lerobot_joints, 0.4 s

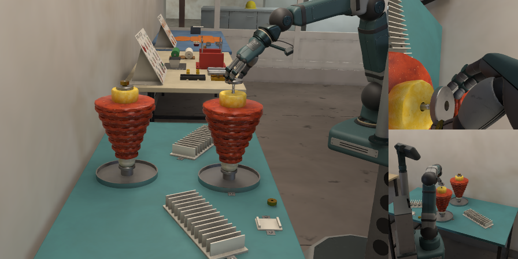R joints -69 10 93 29 -40, 280 559 361, 46 13 -88, -18 98 6, 50, tips 15 12 124, 22 78 125, 4 74 126. Torso joints 474. Base. Camera -695 1650 665, 69 -65 -31, -68 -73 2
{"j1.pos": -69.4, "j2.pos": 9.9, "j3.pos": 92.7, "j4.pos": 29.1, "j5.pos": -39.8, "grip.pos": 52, "thumb_x.pos": 14.5, "thumb_y.pos": 11.6, "thumb_z.pos": 124.3, "index_x.pos": 21.9, "index_y.pos": 78.1, "index_z.pos": 125.3, "middle_x.pos": 4.3, "middle_y.pos": 74.2, "middle_z.pos": 125.8, "t1.pos": 474.0, "forward.pos": 0.0, "left.pos": 0.0, "turn_left.pos": 0.0}

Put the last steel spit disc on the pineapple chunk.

{"j1.pos": -69.4, "j2.pos": 9.8, "j3.pos": 94.6, "j4.pos": 26.9, "j5.pos": -39.9, "grip.pos": 36, "thumb_x.pos": 15.9, "thumb_y.pos": 32.5, "thumb_z.pos": 121.2, "index_x.pos": 21.1, "index_y.pos": 66.7, "index_z.pos": 123.5, "middle_x.pos": 4.7, "middle_y.pos": 64.3, "middle_z.pos": 122.8, "t1.pos": 474.0, "forward.pos": -0.1, "left.pos": 0.0, "turn_left.pos": 0.0}
